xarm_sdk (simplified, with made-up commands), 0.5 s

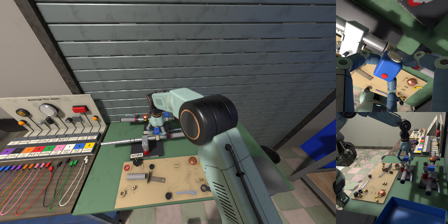R 538 256 174, 1 0 -100, 11 -99 0, 41, tips 0 -30 138, 24 14 133, -24 14 133. Base. Camera 57 207 740, 77 -2 -64, -3 -100 0
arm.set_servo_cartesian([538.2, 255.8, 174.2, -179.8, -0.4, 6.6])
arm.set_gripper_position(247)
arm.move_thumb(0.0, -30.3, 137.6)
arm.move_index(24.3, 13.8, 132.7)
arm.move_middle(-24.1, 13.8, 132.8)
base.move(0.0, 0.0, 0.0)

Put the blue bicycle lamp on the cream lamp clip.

arm.set_servo_cartesian([536.9, 256.9, 159.0, -175.9, -3.7, 6.5])
arm.set_gripper_position(158)
arm.move_thumb(0.0, -18.7, 132.0)
arm.move_index(13.0, 6.7, 127.4)
arm.move_middle(-14.1, 6.8, 128.8)
base.move(0.1, 0.0, 0.0)
